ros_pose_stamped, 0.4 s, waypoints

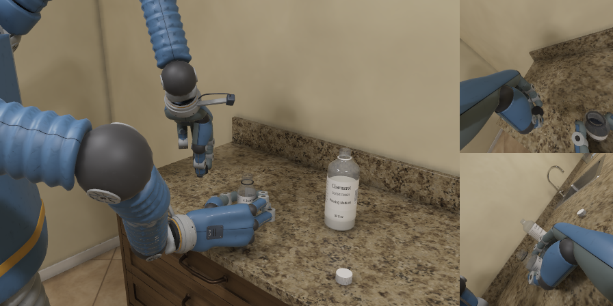R 668 209 85, 32 94 -14, 95 -32 0, 44, tips 27 39 198, 41 109 199, 11 109 199, -19 68 90. L 545 303 147, 1 1 -100, -3 -100 -1, 24, tips 26 -50 197, 43 -98 200, 11 -100 199, -19 -68 90. Camera 629 -887 649, 0 93 -37, 100 0 -2
right_pose: {position: {x: 0.6678, y: 0.2086, z: 0.0853}, orientation: {x: -0.613, y: -0.440, z: -0.532, w: 0.383}}
right_gripper: {position: 0.0441}
right_thumb: {thumb_x: 0.0272, thumb_y: 0.0391, thumb_z: 0.1976}
right_index: {index_x: 0.0410, index_y: 0.1092, index_z: 0.1991}
right_middle: {middle_x: 0.0107, middle_y: 0.1091, middle_z: 0.1992}
right_ring: {ring_x: -0.0186, ring_y: 0.0681, ring_z: 0.0904}
left_pose: {position: {x: 0.5455, y: 0.3033, z: 0.1469}, orientation: {x: -1.000, y: 0.015, z: -0.005, w: 0.003}}
left_gripper: {position: 0.0237}
left_thumb: {thumb_x: 0.0264, thumb_y: -0.0496, thumb_z: 0.1973}
left_index: {index_x: 0.0428, index_y: -0.0982, index_z: 0.1997}
left_middle: {middle_x: 0.0112, middle_y: -0.1001, middle_z: 0.1989}
left_ring: {ring_x: -0.0186, ring_y: -0.0682, ring_z: 0.0901}

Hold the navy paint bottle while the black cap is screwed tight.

right_pose: {position: {x: 0.6678, y: 0.2083, z: 0.0852}, orientation: {x: -0.613, y: -0.440, z: -0.532, w: 0.383}}
right_gripper: {position: 0.0293}
right_thumb: {thumb_x: 0.0288, thumb_y: 0.0698, thumb_z: 0.1891}
right_index: {index_x: 0.0395, index_y: 0.0945, index_z: 0.1953}
right_middle: {middle_x: 0.0101, middle_y: 0.0925, middle_z: 0.1934}
right_ring: {ring_x: -0.0185, ring_y: 0.0682, ring_z: 0.0903}
left_pose: {position: {x: 0.6096, y: 0.2564, z: 0.1953}, orientation: {x: -0.973, y: -0.230, z: 0.001, w: 0.002}}
left_gripper: {position: 0.0090}
left_thumb: {thumb_x: 0.0294, thumb_y: -0.0796, thumb_z: 0.1873}
left_index: {index_x: 0.0399, index_y: -0.0827, index_z: 0.1942}
left_middle: {middle_x: 0.0101, middle_y: -0.0866, middle_z: 0.1935}
left_ring: {ring_x: -0.0186, ring_y: -0.0682, ring_z: 0.0900}
